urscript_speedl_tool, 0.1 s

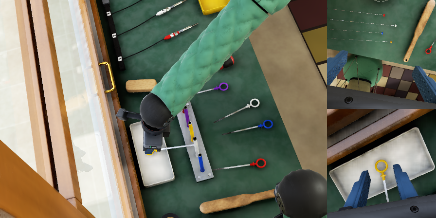R -204 1247 523, -26 97 0, 0 0 100, 40. L 129 1007 226, 0 100 0, -24 0 97, 110. Camera 1311, -12 89 45, 99 13 0

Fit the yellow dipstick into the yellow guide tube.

speedl(in_tool([0.002, -0.010, -0.001, 0.04, -0.06, -0.01]), a=5) # right
rq_move(162) # right
speedl(in_tool([0.000, -0.005, -0.001, 0.00, 0.00, 0.00]), a=5) # left
rq_move(0) # left
